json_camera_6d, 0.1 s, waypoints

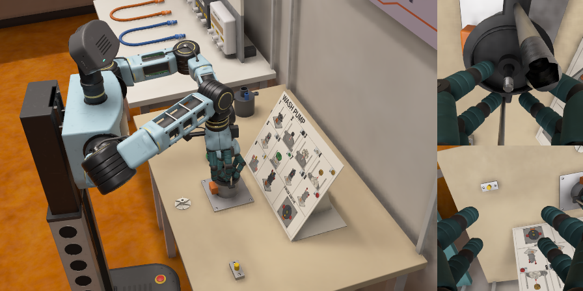R 1 53 1417, 4 78 62, -14 -61 78, 60, tips 19 -38 131, 19 38 131, -19 38 131, -19 -38 131. L 34 92 1774, 10 85 52, 91 -29 30, 29, tips 19 22 131, 19 -23 131, -19 -16 130, -19 17 130. Base. Camera 1277, -4 -78 -62
{"right": {"position": [0.001, 0.053, 1.417], "rotation": [-0.990, 0.116, -0.083, -0.137, -0.615, 0.776], "gripper": 0.060, "thumb": [0.019, -0.038, 0.131], "index": [0.019, 0.038, 0.131], "middle": [-0.019, 0.038, 0.131], "ring": [-0.019, -0.038, 0.131]}, "left": {"position": [0.034, 0.092, 1.774], "rotation": [-0.410, -0.445, 0.796, 0.907, -0.293, 0.303], "gripper": 0.029, "thumb": [0.019, 0.022, 0.131], "index": [0.019, -0.023, 0.131], "middle": [-0.019, -0.016, 0.130], "ring": [-0.019, 0.017, 0.130]}, "base": [0.000, 0.000, 0.000]}

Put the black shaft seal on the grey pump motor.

{"right": {"position": [0.001, 0.053, 1.418], "rotation": [-0.990, 0.116, -0.083, -0.137, -0.615, 0.777], "gripper": 0.060, "thumb": [0.019, -0.038, 0.131], "index": [0.019, 0.038, 0.131], "middle": [-0.019, 0.038, 0.131], "ring": [-0.019, -0.038, 0.131]}, "left": {"position": [0.033, 0.093, 1.773], "rotation": [-0.410, -0.444, 0.797, 0.907, -0.294, 0.303], "gripper": 0.034, "thumb": [0.019, 0.024, 0.131], "index": [0.019, -0.027, 0.131], "middle": [-0.019, -0.023, 0.131], "ring": [-0.019, 0.021, 0.131]}, "base": [0.000, 0.000, 0.000]}
